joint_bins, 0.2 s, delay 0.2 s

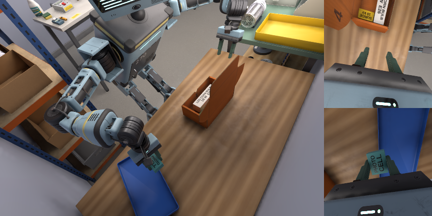R joints 127 73 -91 98 84 -83 38, 539 -471 103, 21 -5 -98, -23 -97 0, 44. L joints 129 46 -85 102 108 -81 -37, 518 158 166, -2 -36 -93, -100 6 -1, 50. Torso joints 312. Base. Camera 828 -565 776, -50 38 -78, 77 60 -20

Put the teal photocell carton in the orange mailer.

127 120 134 151 128 122 150 97 128 128 128 128 128 128 128 116 128 128 128 128
